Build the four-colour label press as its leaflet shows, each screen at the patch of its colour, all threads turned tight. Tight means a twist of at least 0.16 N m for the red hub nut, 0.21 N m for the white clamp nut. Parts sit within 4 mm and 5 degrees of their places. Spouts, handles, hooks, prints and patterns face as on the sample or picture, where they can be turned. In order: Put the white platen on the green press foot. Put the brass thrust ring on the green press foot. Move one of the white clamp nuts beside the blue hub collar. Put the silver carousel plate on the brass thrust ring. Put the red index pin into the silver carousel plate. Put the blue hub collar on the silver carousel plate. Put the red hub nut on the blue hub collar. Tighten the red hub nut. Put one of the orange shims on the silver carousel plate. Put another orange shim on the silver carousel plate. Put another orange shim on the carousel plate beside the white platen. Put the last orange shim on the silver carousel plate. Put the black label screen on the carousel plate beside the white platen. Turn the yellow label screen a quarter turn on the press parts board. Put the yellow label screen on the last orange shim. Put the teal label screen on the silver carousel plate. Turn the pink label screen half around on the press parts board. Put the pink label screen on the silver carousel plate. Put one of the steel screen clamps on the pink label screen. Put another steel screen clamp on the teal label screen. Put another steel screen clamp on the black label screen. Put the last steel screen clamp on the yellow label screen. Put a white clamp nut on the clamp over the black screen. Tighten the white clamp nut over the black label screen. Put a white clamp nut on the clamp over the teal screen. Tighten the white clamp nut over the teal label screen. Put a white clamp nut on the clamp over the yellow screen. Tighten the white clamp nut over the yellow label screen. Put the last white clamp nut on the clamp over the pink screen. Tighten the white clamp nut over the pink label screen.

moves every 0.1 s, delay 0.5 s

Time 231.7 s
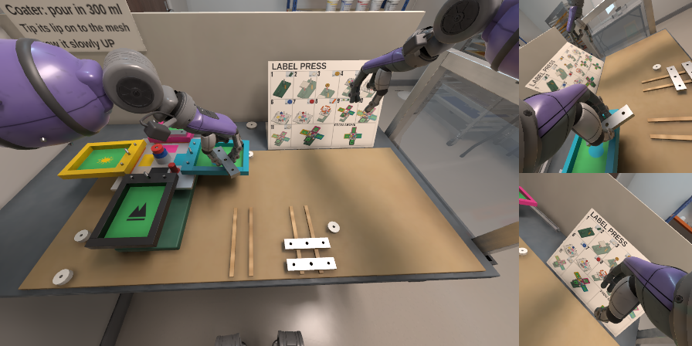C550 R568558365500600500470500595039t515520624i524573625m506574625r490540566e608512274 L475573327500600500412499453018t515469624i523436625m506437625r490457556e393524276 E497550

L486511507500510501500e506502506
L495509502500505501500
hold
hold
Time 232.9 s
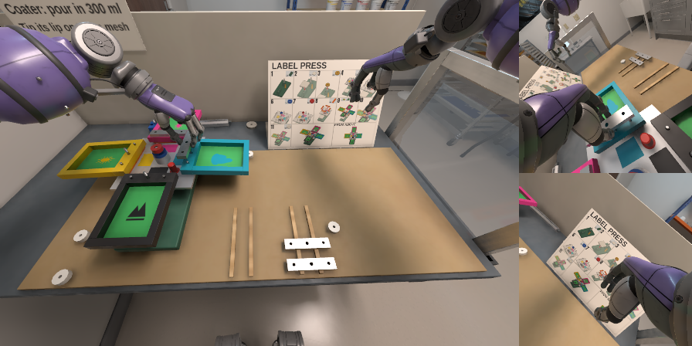C550 R568557364500600500470500595039t515520624i524573625m506574625r490540566e608512274 L450573341499600501400499500018t515470624i523436625m505437625r490456556e395528278 E497550

hold
Lt501472489
hold
L500499500500500499500
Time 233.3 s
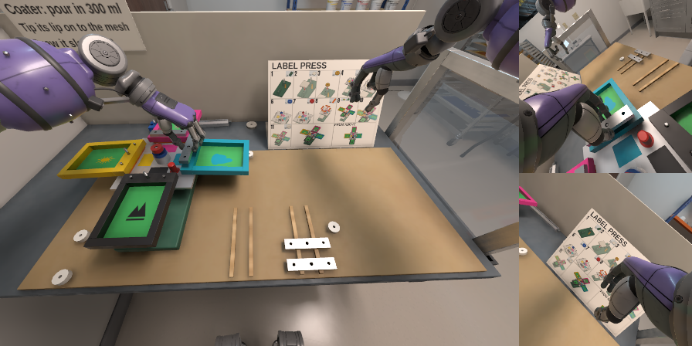C550 R568557364500600500470500595039t515520624i524573625m506574625r490540566e608512274 L450577341499600501400499500018t515470624i523436625m505437625r490456556e395530278 E497550

L501499500501500499500
L500500499502499499500
L500503499
L500505500500500499500
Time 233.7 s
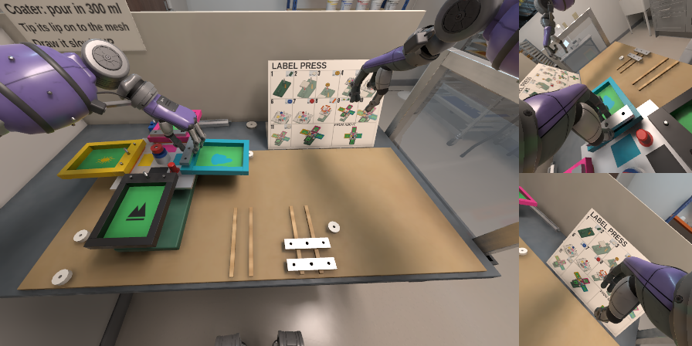C550 R568557364500600500470500595039t515520624i524573625m506574625r490540566e608512274 L449578341499600501400499500018t514469624i523436625m505437625r490456556e395531278 E497550

L501504500
hold
L500500500
hold
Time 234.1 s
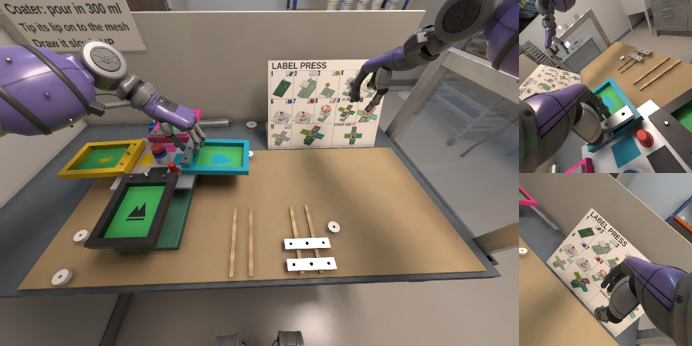C550 R568557364500600500470500595039t515520624i524573625m506574625r490540566e608512274 L450578341501600503400501499018t513469624i523436625m505436625r490456556e394531277 E497550

Lt502479493i499510497m500512495
Lt500493498i500504499m500504498
Lt500501500i500499500m500499500
Lt500501500i500499500m500499500
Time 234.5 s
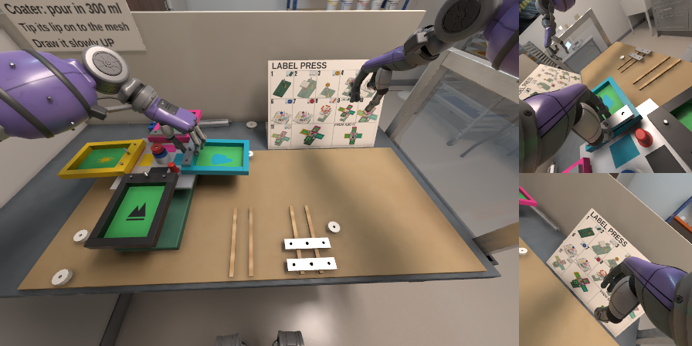C550 R568557364500600500470500595039t515520624i524573625m506574625r490540566e608512274 L450580341501600503400501499018t514470624i523436625m505437625r490456556e394532277 E498550

Lt500501500i500498500m500498500
Lt500502500i500498500m500498500
Lt500503500i500496500m500497500
Li500498500
Lt500502500r500502504
L500501500t501501500r500501505
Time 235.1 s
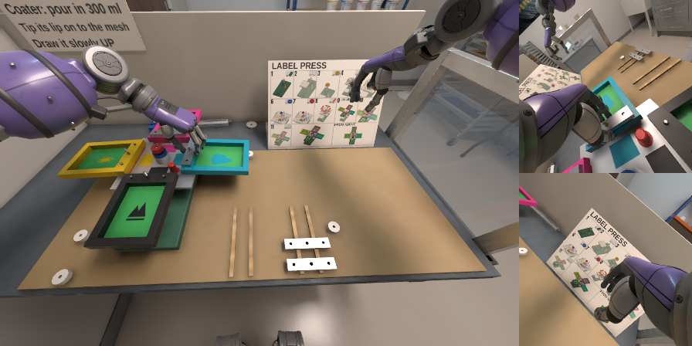C550 R568557364500600500470500595039t515520624i524573625m506574625r490540566e608512274 L450580341501600503400501500022t514472624i523434625m505435626r490456556e394532277 E497550

L500499500m501500500r500501505
L500490500r500501505
L502481498500501500500t501501500i500499500m501499500r500501504
L509483492500505500500r500501504
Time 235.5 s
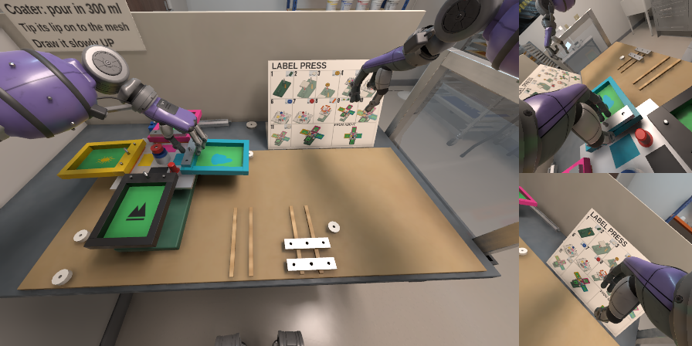C550 R568557364500600500470500595039t515520624i524573625m506574625r490540566e608512274 L450579341501600503400501500028t514475624i524431625m505432626r490457556e394532277 E497550

L518490484500510500500t500501500r500501502e503494504
L530498475500516500500e504496504
L538502468500519500500
L543506464499522501500
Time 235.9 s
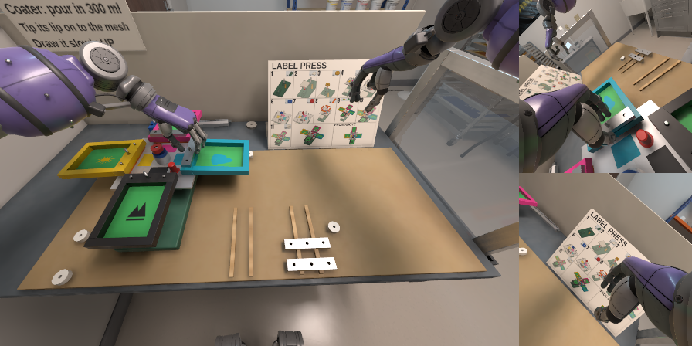C550 R568557364500600500470500595039t515520624i524573625m506574625r490540566e608512274 L450577341501600503400501500029t515475624i523431625m506431626r490459563e394531277 E497550

L543508464499523501500
L543509464499524500500
L544510462499525500500e523504518
L544511462500526500500e528503520
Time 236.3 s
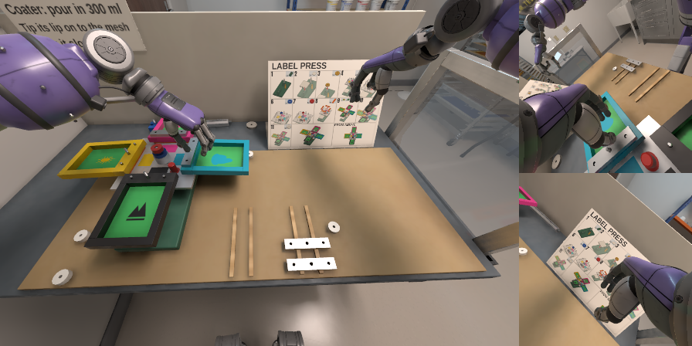C550 R568557364500600500470500595039t515520624i524573625m506574625r490540566e608512274 L459574333502600503401501517031t515476624i524431625m507431626r490460566e395529278 E497550

L544511463500526500500e533505521
L543512464499526500500e537508521
L543514464499526500500e541509520
L544515463500526500500e547510519
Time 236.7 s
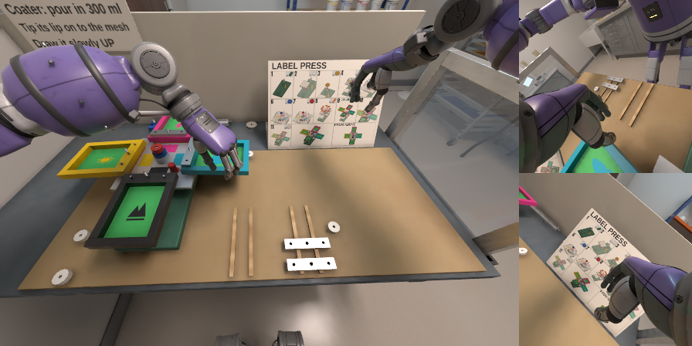C550 R568557364500600500470500595039t515520624i524573625m506574625r490540566e608512274 L477577318501600502413500549031t515476624i524430625m507431626r490460566e401531283 E497550

L543515465500524500500e550509516
L542517464500523501500
L541518465500523501500
L539520467500521500500
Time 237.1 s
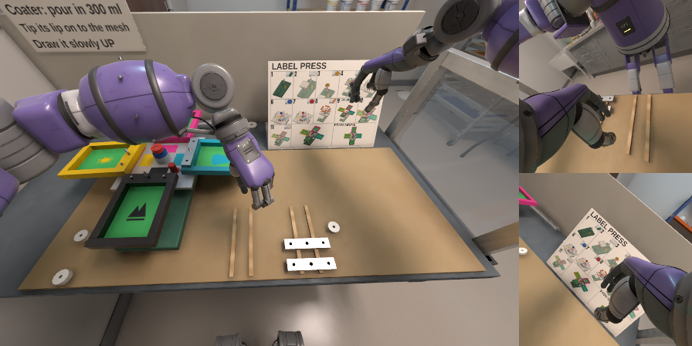C550 R568557364500600500470500595039t515520624i524573625m506574625r490540566e608512274 L496582302501600501438500578031t515476624i524430625m507431626r490460566e414533292 E497550

L535521470500519500500
L525520479500515500500
L515516488500510500500
L506510495
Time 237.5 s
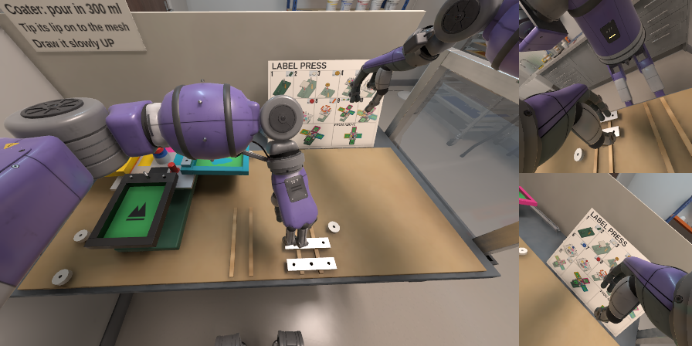C550 R568557364500600500470500595039t515520624i524573625m506574625r490540566e608512274 L514589287500600501469500595031t515476624i524430625m507431626r490460566e435537299 E497550

L501504499500501499500
L500500500
hold
hold
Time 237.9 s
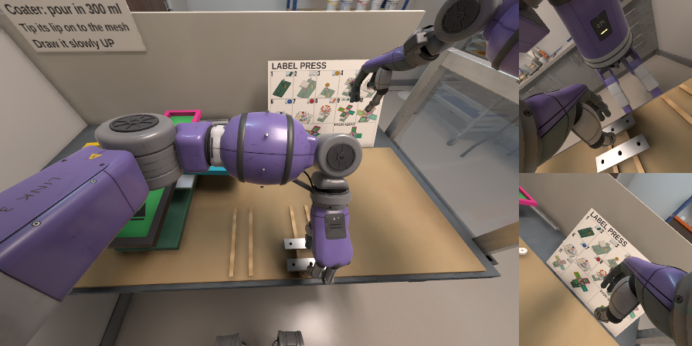C550 R568557365500600500470500595039t515520624i524573625m506574625r490540566e607512274 L527597276500600500494500600031t515476624i524430625m507431626r490460566e455543299 E497550

L500500500
L500504500e500507498
L500511500500500501500e501517495
L499515500e501518495
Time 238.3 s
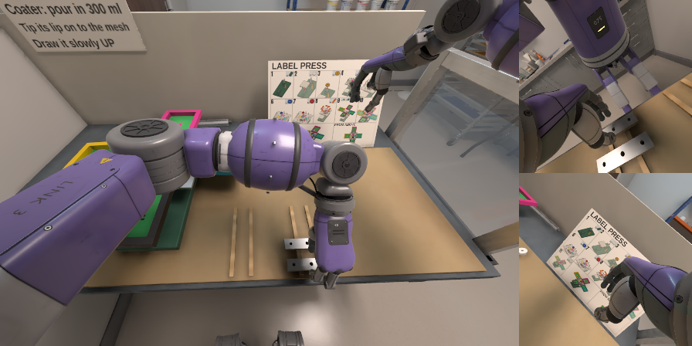C550 R568557364500600500470500595039t515520624i524573625m506574625r490540566e608512274 L528599275500600500496500600031t515476624i524430625m507431626r490460566e458545299 E498550

L500514500e501512496
L500511500t500495500i500505500m500506500
L500509500
L500507500i500505500m500506500
Lt500496500i500505500m500501499
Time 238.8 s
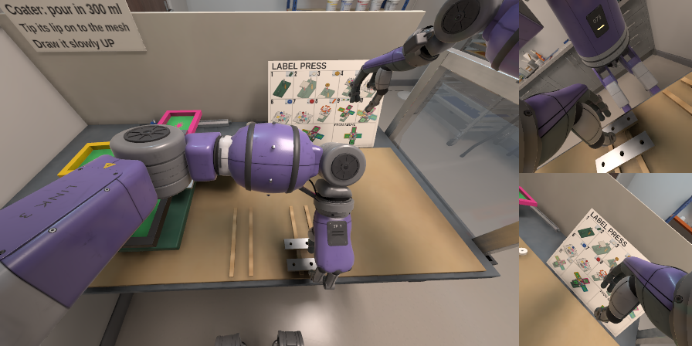C550 R568557365500600500470500595039t515520624i524573625m506574625r490540566e608512274 L528601275500600500496500600031t515476624i524430625m507431626r490460566e458548298 E497550

Lt500495499i500503499m499504498
Lt502483495i499507497m499509496r500500498
Lt503473490i498512496m499513495r500500497
Lt503472489i498513495m499514494r500500497
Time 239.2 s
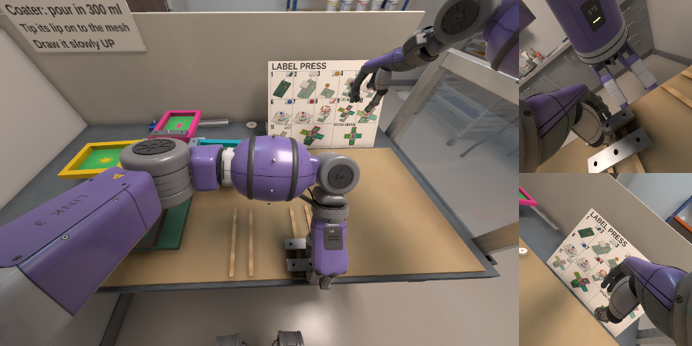C550 R568557365500600500470500595039t515520624i524573625m506574625r490540566e608512274 L527606275500600500496500600023t515473624i524434626m507435626r490460566e458552297 E497550

Lt503472489i498514495m499515494r500500497
Li498515495m500515494r500500497
Lr500500497
Lr500499497
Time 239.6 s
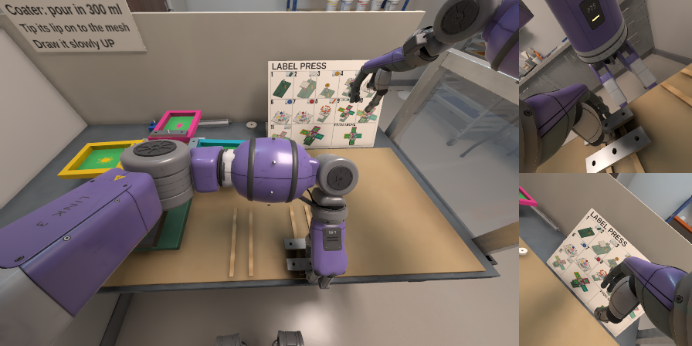C550 R568557365500600500470500595039t515520624i524573625m506574625r490540566e608512274 L528607275500600500496500600019t515471624i524436625m506437625r490460565e458553297 E497550

L499499500
L497492501i498514495r500499498
L493485503
L482481508r500499498
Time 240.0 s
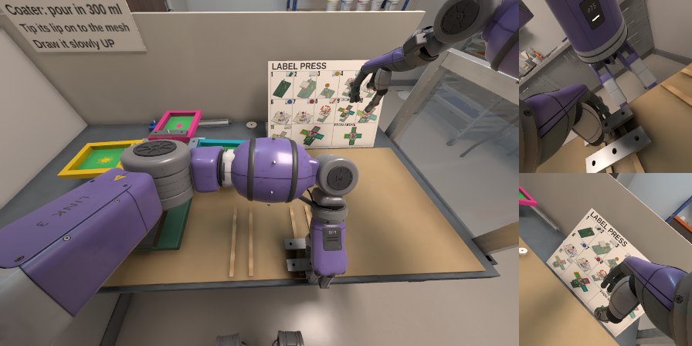C550 R568557365500600500470500595039t515520624i524573625m506574625r490540566e608512274 L528607275500600500496500600018t515470624i523437625m506437625r490460561e458553297 E497550

L470479514
L460479518500501500500
L455480520e458485502
L453482520e458485499
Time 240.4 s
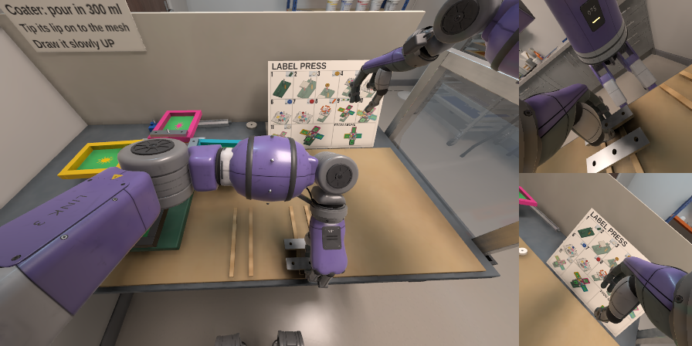C550 R568557365500600500470500595039t515520624i524573625m506574625r490540566e608512274 L527605276500600500496500600018t515470624i524437625m507437625r490459558e458552297 E497550

L452481521e458485496
L453482520e462486494
L453484521500501501500e463488492
L453484521e465488490
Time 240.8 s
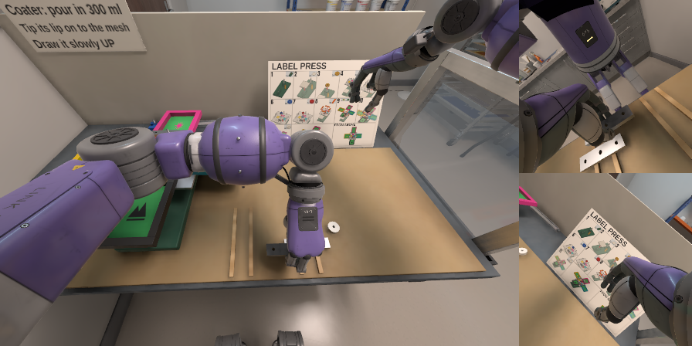C550 R568557365500600500470500595039t515520624i524573625m506574625r490540566e608512274 L513597281500600500497500600018t515470624i524437625m507437625r490458556e447548298 E497550

L453484520e467488488
L453484521500501500500e469480488
L453486521e472476488
L452485521e474472487
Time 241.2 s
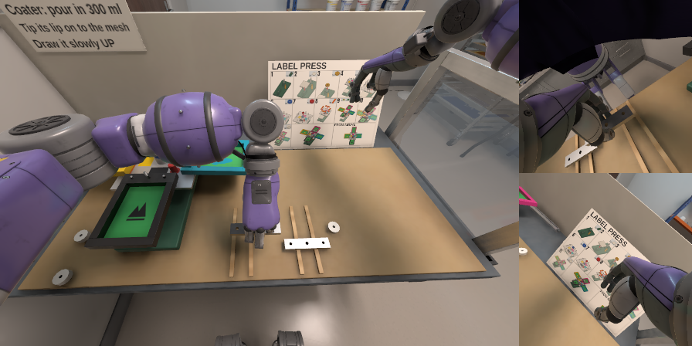C550 R568557364500600500470500595039t515520624i524573625m506574625r490540566e608512274 L493589290500600500497500600018t515470624i524437625m507437625r490458556e429542297 E497550

L453485521e478472487
L453486521500501501500e480470486
L453487520e486469488
L452486521e488468488
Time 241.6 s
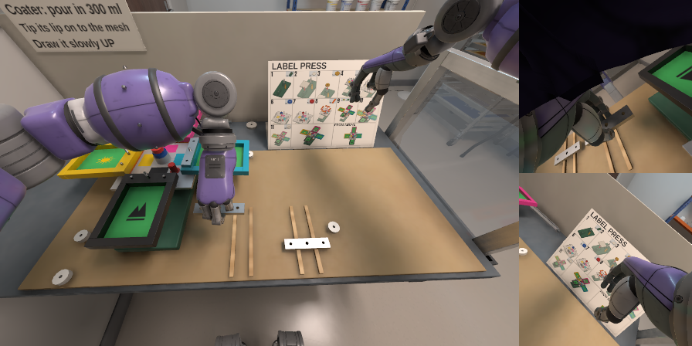C550 R568557365500600500470500595039t515520624i524573625m506574625r490540566e608512274 L473583299500600501499499600018t515470624i524437625m507437625r490458556e414536292 E498550

L452487522e491477489
L456490519e494488493
L461492517e497488495
L474498512e499492497
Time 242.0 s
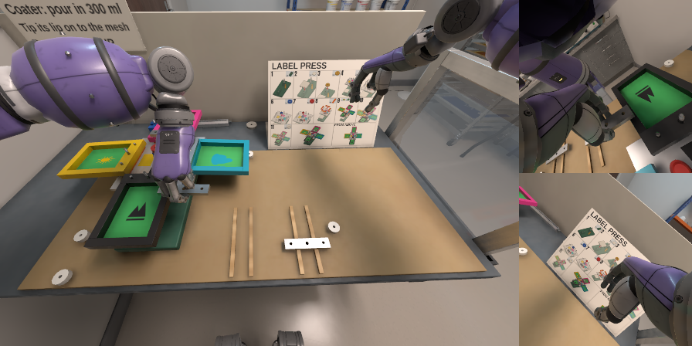C550 R568557364500600500470500595039t515520624i524573625m506574625r490540566e608511274 L453577307500600500500500600018t515470624i524437625m507437625r490458556e404524286 E498550

L486503507e501497500
L495503503
hold
hold
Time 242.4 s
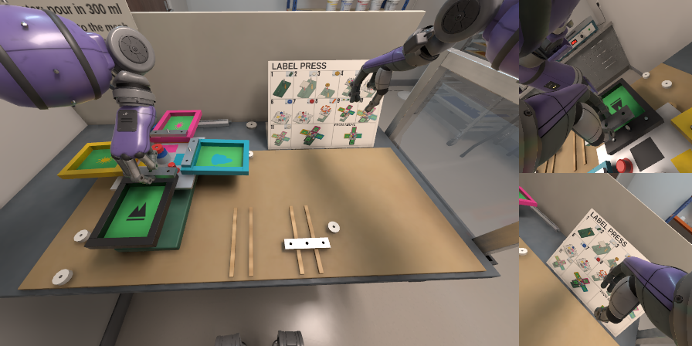C550 R568557365500600500470500595039t515520624i524573625m506574625r490540566e608512274 L434572316500600500500500600018t515470624i524437625m507437625r490458556e400515281 E497550

hold
L500502500500500499500
L500504500499499497500
L500507500
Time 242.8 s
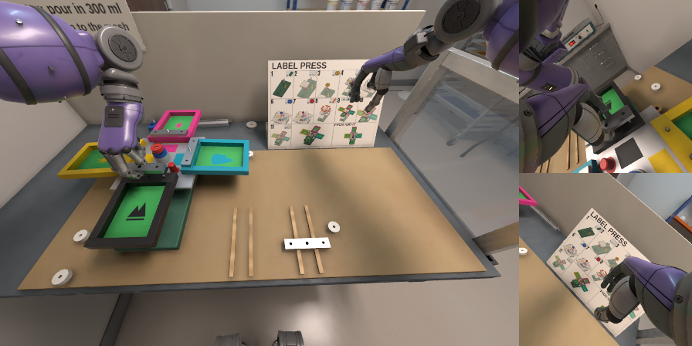C550 R568557364500600500470500595039t515520624i524573625m506574625r490540566e608512274 L428572319500600500500500600018t515470624i524437625m507437625r490458556e400513281 E497550

L501509500
L501510500
L500510500
L500506500
hold
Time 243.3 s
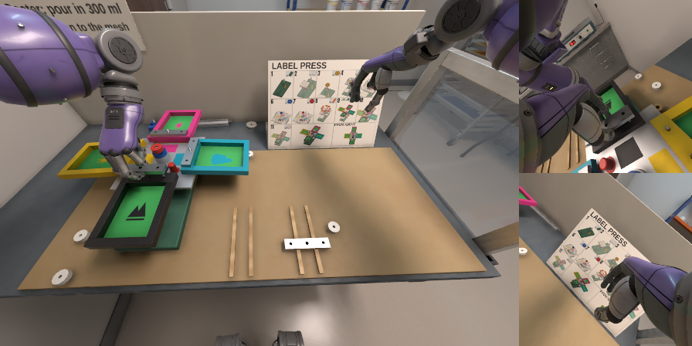C550 R568557364500600500470500595039t515520624i524573625m506574625r490540566e608512274 L428574319502600500499501600018t515470624i524437625m507437625r490458556e399513281 E497550

hold
L500499500500500501500
L500500499501501503500
L500503499
